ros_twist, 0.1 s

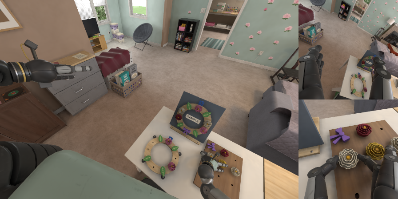R 470 -309 36, 65 -38 -65, -46 -89 6, 42, tips 0 -31 144, 23 93 137, 0 29 146, -23 94 136. L 396 448 616, 88 -21 -43, -6 -94 34, 126, tips 0 76 145, 23 -74 147, 0 -74 147, -23 -74 147. Base. Camera 127 28 861, 64 23 -73, 34 -94 0

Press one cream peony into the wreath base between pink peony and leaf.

right_twist: {linear: {x: -0.001, y: 0.001, z: 0.074}, angular: {x: 0.00, y: 0.00, z: 0.00}}
right_gripper: {position: 0.028}
right_thumb: {thumb_x: 0.000, thumb_y: 0.000, thumb_z: 0.000}
right_index: {index_x: 0.000, index_y: 0.000, index_z: 0.000}
right_middle: {middle_x: 0.000, middle_y: 0.000, middle_z: 0.000}
right_ring: {ring_x: 0.000, ring_y: 0.000, ring_z: 0.000}
left_twist: {linear: {x: 0.000, y: 0.000, z: 0.000}, angular: {x: 0.00, y: 0.00, z: 0.00}}
left_gripper: {position: 0.126}
left_thumb: {thumb_x: 0.000, thumb_y: 0.000, thumb_z: 0.000}
left_index: {index_x: 0.000, index_y: 0.000, index_z: 0.000}
left_middle: {middle_x: 0.000, middle_y: 0.000, middle_z: 0.000}
left_ring: {ring_x: 0.000, ring_y: 0.000, ring_z: 0.000}
cmd_vel: {linear: {x: 0.000, y: 0.000}, angular: {z: 0.00}}
